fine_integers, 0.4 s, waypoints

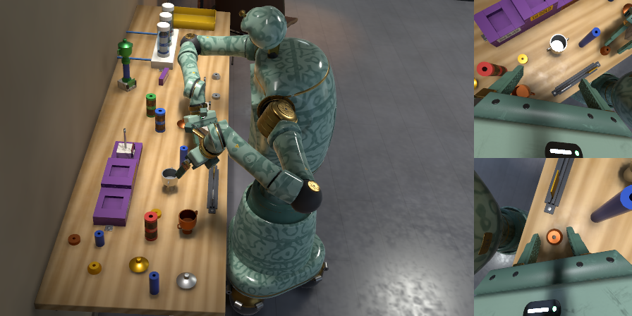R 323 74 53, -26 44 -86, 86 51 0, 53. L 355 348 184, 36 -34 -87, -69 -72 0, 110. Base. Camera 314 1604 1259, -6 -77 -63, -100 0 9
32331,7380,5275,-13213,-23071,-3598,5257,35494,34799,18386,26566,-10709,7041,11000,0,0,0

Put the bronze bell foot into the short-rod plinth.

32243,7351,4378,-13211,-23077,-3606,5991,35495,34798,18387,26566,-10709,7042,11000,-6,-1,0
